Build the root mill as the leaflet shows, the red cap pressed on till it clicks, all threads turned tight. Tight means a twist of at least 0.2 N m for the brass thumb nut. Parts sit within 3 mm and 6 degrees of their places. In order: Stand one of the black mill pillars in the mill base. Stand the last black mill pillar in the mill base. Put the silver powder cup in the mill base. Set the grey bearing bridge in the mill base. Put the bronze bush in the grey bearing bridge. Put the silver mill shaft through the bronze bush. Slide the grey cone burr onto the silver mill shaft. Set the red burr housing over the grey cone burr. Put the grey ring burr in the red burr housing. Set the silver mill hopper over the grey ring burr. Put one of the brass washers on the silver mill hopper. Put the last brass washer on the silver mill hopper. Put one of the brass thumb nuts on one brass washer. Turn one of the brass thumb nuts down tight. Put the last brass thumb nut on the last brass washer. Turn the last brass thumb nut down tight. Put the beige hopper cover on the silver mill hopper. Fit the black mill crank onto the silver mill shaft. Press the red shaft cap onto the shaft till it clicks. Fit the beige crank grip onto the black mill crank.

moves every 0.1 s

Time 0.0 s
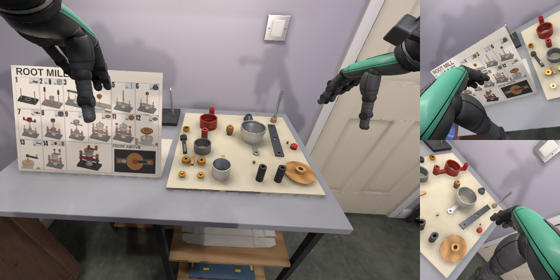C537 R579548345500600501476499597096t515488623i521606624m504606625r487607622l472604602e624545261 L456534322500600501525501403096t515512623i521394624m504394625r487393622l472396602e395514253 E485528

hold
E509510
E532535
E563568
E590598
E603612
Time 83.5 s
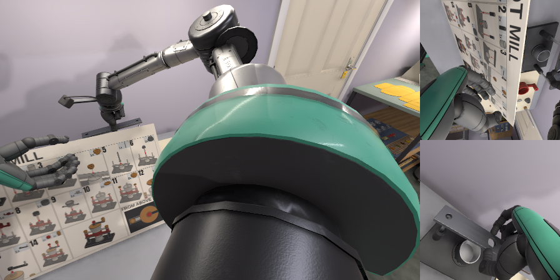C538 R418603391499600499449500586014t516526607i517566608m506545563r490543556l478542551e507520351 L425571325553517583505402517030t515476624i521431626m504431625r488430622l472428609e419549208 E427538

R500498500
hold
R500499500500500501500
hold
R501499500500501501500
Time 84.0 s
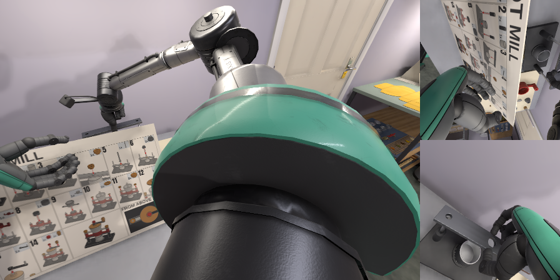C538 R418603391498600499449500586015t516526607i517566609m506545563r490543556l478542551e508521352 L425571325553517583505402517030t515476624i521431626m504431625r488430622l472428609e420549208 E427538

R501499500501502501500
hold
R500500499500502501500
hold
R501500500500502501500
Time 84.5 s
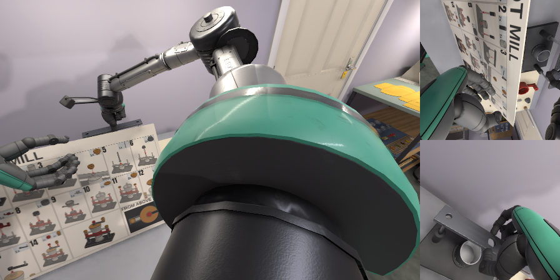C538 R418604391497600500452499588015t516526607i517566609m506545563r490543556l478542551e508521352 L425571325553517583505402517030t515476624i521431626m504431625r488430622l472428609e420549208 E427538

R501500500
R501502500500501501500
R500503499
R500503499
R500503499
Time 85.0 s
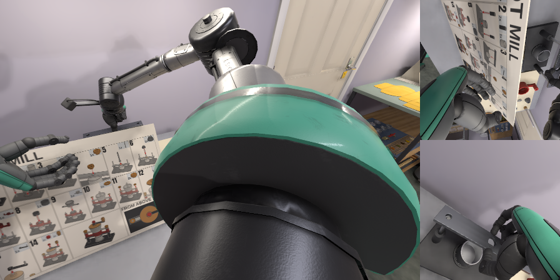C538 R418606391495600500453498588014t516526607i517566608m506545563r490543556l478542551e507521352 L425571325553517583505402517030t515476624i521431626m504431625r488430622l472428609e419549208 E427538

R500498499
hold
hold
hold
hold
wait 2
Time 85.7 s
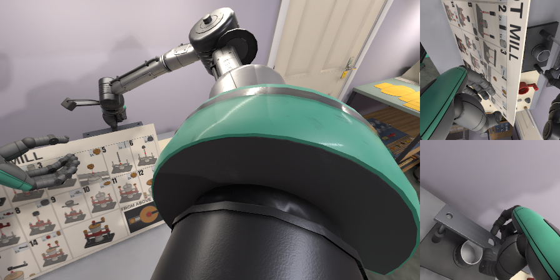C538 R418606391495600500453498588014t516526607i517566609m506545563r490543556l478542551e507521352 L425571325553517583505402517030t515476624i521431626m504431625r488430622l472428609e419549208 E427538

R499499500
hold
R499500499
R499500499
R499500498
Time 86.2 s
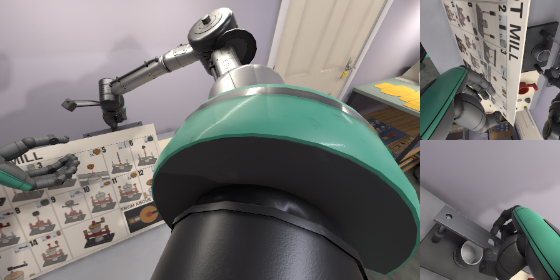C538 R418606392495600500453498588014t516526607i517566609m506545563r490543556l478542551e507521352 L425571325553517583505402517030t515476624i521431626m504431625r488430622l472428609e419549208 E427538

R500500498500499500500
hold
R501500499
R501500499500500500500
R501500500
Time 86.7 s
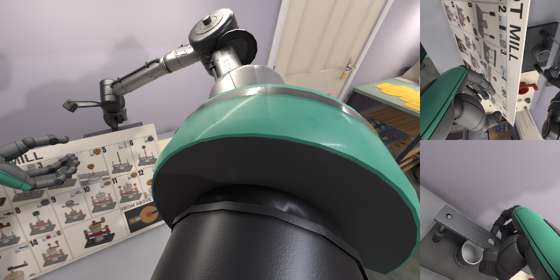C538 R418607391495600499453498588014t516526607i517566609m506545563r490543556l478542551e507522352 L425571325553517583505402517030t515476624i521431626m504431625r488430622l472428609e419549208 E427538

R500500501500501500500
hold
R499499500
R498499500500501500500
R498500499
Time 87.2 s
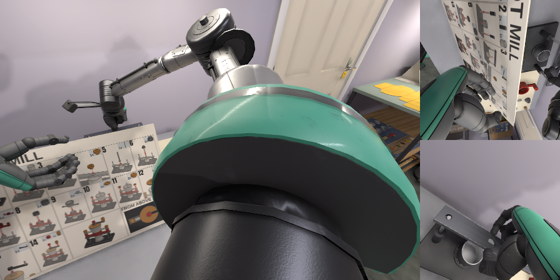C538 R418607392495600499454498589015t516526607i517566609m506545563r490543556l478542551e506522352 L425571326553517583505402517030t515476624i521431626m504431625r488430622l472428609e419549208 E427538

R499500498
R499500497500499500500
R500500497
R501499498t502515493
R501499498500499500500
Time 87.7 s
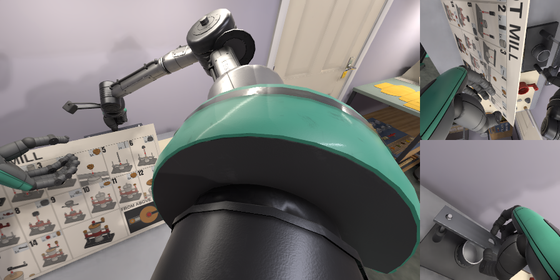C538 R418608391495600499454498589014t516526607i517566609m506545563r490543556l478542551e506522352 L425571325553517583505402517030t515476624i521431626m504431625r488430622l472428609e419549208 E427538

R501499499
R501499500500499500500
R500499501
R499500502
R499499500
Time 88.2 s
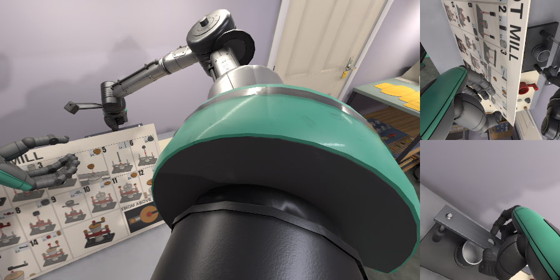C538 R418609392495600499453499588015t516526607i517566609m506545563r490543556l478542551e506522352 L425571326553517583505402517030t515476624i521431626m504431625r488430622l472428609e419549208 E427538

R500499498
R500499498500501500500
hold
hold
R500497499502500501500
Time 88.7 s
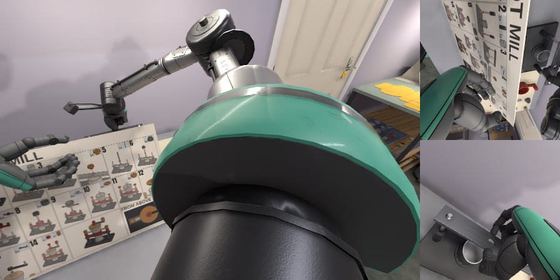C538 R418609391495600499453498588015t516526607i517566609m506545563r490543556l478542551e506522352 L425571325553517583505402517030t515476624i521431626m504431625r488430622l472428609e419549208 E427538

R500495498503500502500
R500493498504500502500
R500492498504500502500
R500496498504500502500
R500501498
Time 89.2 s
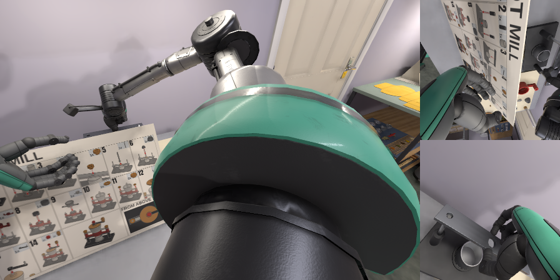C538 R418607391492599506453491588015t516526607i517566609m506545563r490543556l478542551e508522352 L425571325553517583505402517030t515476624i521431626m504431625r488430622l472428609e419549208 E427538

R500504499499500499500
R500504499497500498500
R500504500496500498500
R499505500496500498500
R499514500497500498500
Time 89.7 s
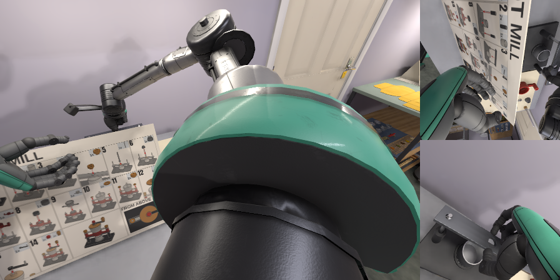C538 R417609392494600501453496588015t516526607i517566608m506545563r490543556l478542551e506522352 L425570326553517583505402517030t515476624i521431626m504431625r488430622l472428609e419549208 E427538

R500524500
R500532500t502515493i503484492
R501532500499500499500e483506498
R502525498t502509498i503488494m500500501e486501497
R503517496t502510497i502488493e488502498
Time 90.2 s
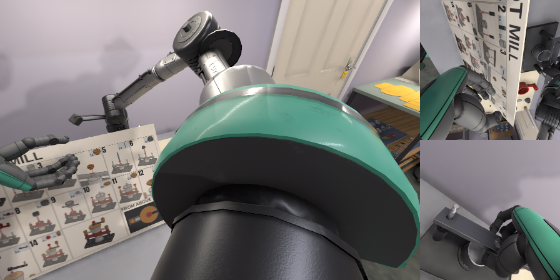C538 R417618393495600501453496588000t517538603i523556607m506545559r490543556l478542551e500523351 L425571326553517583505402517030t515476624i521431626m504431625r488430622l472428609e419549208 E427538

Ri501488493e492504499
R504517495t503510495i497489492
Rt503510494i498488492
R504517495t503512494i502487492
Rt503512493i503487491
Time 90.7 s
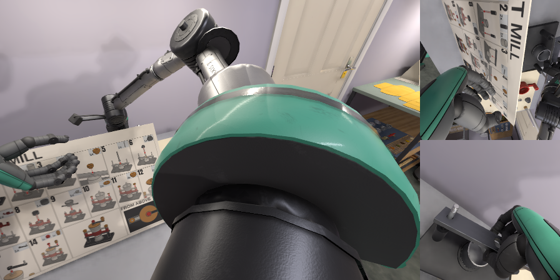C538 R417617393495600502453496588000t517541605i519551607m506546559r490543556l478542551e498522351 L425570326553517583505402517030t515476624i521431626m504431625r488430622l472428609e419549208 E427538

R505516494497500499500t503513493i503486491
R505515492496501499500t503514492
R506513491496501499500i503485490
R506513490496501499500t503514491
R506513491t503515490i503484488
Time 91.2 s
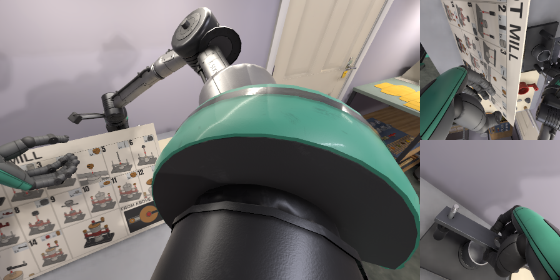C538 R417617392496600499453498588000t517542606i519551608m506546561r490544556l478542551e499522350 L425570325553517583505402517030t515476624i521431626m504431625r488430622l472428609e419548207 E427538

hold
hold
R506513491498500501500i503483488
R507513490497500503500
R508513489497500504500
R509513489498501505500i504483487
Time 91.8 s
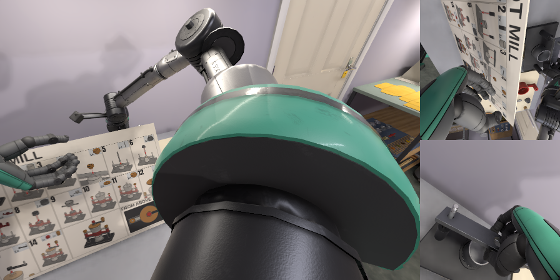C538 R418617392493600499452497588000t517543606i519552609m506547561r489544556l478542551e502522351 L425570325553517583505402517030t515476624i521431626m504431625r488430622l472428609e420548207 E427538

R510514488498501505500t504515489
R511514487497501506500i504482486
R511514486497501506500t502505497i502493495m500498502
R511514486497502506500t501502498i501496496m500498504r501497502l501499502
R511515487496502505500i500494495m500498506r501497504l501499504
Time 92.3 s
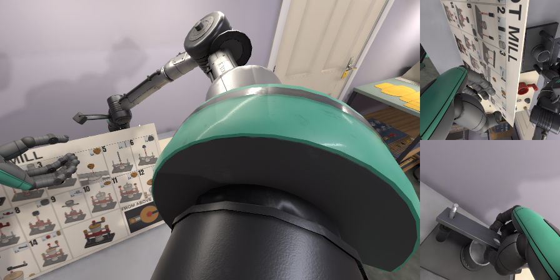C538 R418616391487599501452493587000t517544607i520555612m506546564r489544558l478541552e506523351 L425570325553517583504402517030t515476624i521431626m504431625r488430622l472428609e420548207 E427538

Rt502503497i501490493
Rt502506495i503487491
Rt502505496m500498502
Rt502503496i502487491
R509514491t502503497m500499501
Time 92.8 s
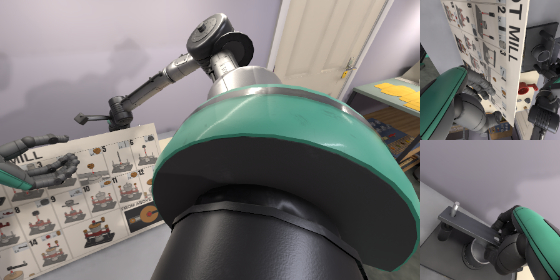C538 R418617390486599500452493587000t517544607i519558613m506546567r490542562l479540555e507524352 L425570325553517583504402517030t515476624i521431626m504431625r488430622l472428609e420548207 E427538

R508514493t501498499i501494494r500499500l500499501
R507514495497502501500t501489500i499503495m500498506r500499501l500500502
R506514497497501500500t500484500i498508495m500498505r500500502l500500502
R503505500498501499500t500486500i499506495m500499504r500500502l500500502
R503500502499501497500t500489501i499503495m500500503r500500502l500500502
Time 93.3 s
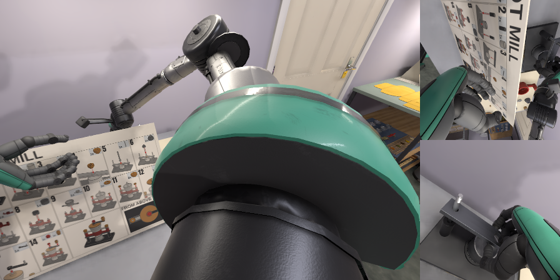C538 R419620390488599498452496588012t517529607i517568610m506545570r490542563l478540557e504524352 L425570325553517583504402517030t515476624i521431626m504431625r488430622l472428609e420548208 E427538

R503501503500501496500t500497499m500500504
R502502503500501495500t500500499i500498495m501500504r500499501l501500501
R502502502499501495500m501499505
R502501501499500495500i500496497m500499505r500499501l501499501
R501500499500500495500i500495498m500499502
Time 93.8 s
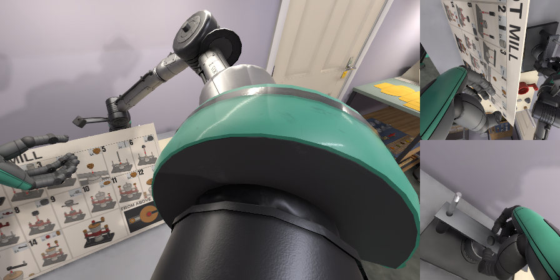C538 R420621391496600497453501588015t517526606i517569605m507543576r490541565l479540559e500523350 L425570325553517583505402517030t515476624i521431626m504431625r488430622l472428609e420548207 E427538

R501499499501500496500i500497501m500500498
Ri500499502m500500498
R500500501500500499500i500500502
Ri500501501m500500499
hold
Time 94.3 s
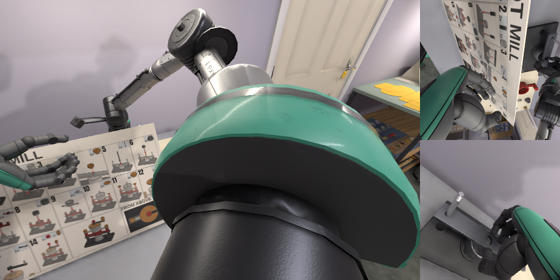C538 R420620391500600498453502588014t517526606i518567607m507543575r490541566l479539560e498522350 L425570325553517583505402517030t515476624i521431626m504431625r488430622l472428609e419548208 E427538

hold
R500499499t500499500i500501500
R500495499t499494500i499506500
R500491500i499506500
R500488500
